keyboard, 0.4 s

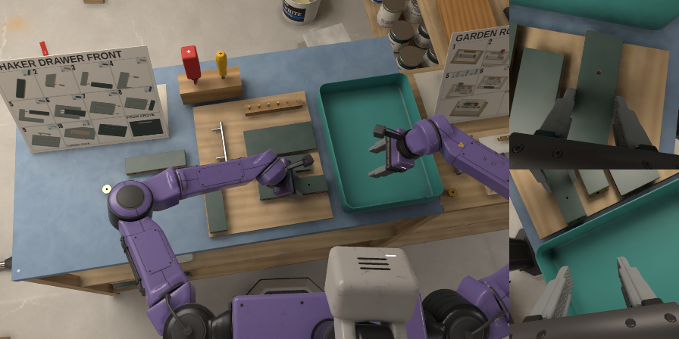R 317 1061 398, -37 93 4, 10 0 100, 60. L 111 1173 367, 42 91 5, 13 0 -99, 49. Base. Camera 2066, 0 94 34, 100 0 0

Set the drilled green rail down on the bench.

L> a33 r46 s5 q10 x10
